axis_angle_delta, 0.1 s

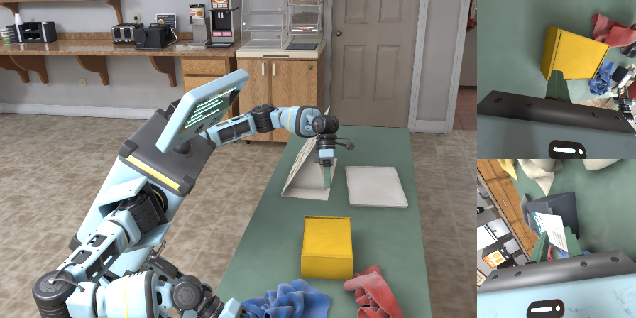R 460 -541 87, 78 -10 -62, -62 9 -78, 31. L 618 119 189, 6 -43 -90, 1 -90 43, 0. Base. Camera 609 -1392 952, -18 90 -40, 98 17 -5

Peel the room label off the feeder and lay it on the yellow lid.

right position: 0.6 -0.1 1.1; rotation: -0.90 -0.22 -0.39 0.1; gripper: 2.4
left position: 0.1 0.0 -0.1; rotation: 0.18 0.98 -0.07 0.1
base: 0.0 0.0 0.0
